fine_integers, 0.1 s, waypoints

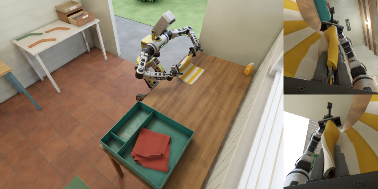R 400 -103 121, -1 100 -2, 51 -1 -86, 13. L 397 105 121, 0 -100 -2, -51 -2 86, 12. Base. Camera 944 -1368 1180, -44 51 -74, 79 61 -5
39972,-10299,12101,-15416,-4316,-4065,1316,39740,10475,12057,15480,-4200,4151,1216,0,0,0

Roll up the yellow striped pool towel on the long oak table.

40510,-10408,12622,-15574,-2118,-2027,811,40299,10563,12599,15643,-2002,2099,636,6,1,0
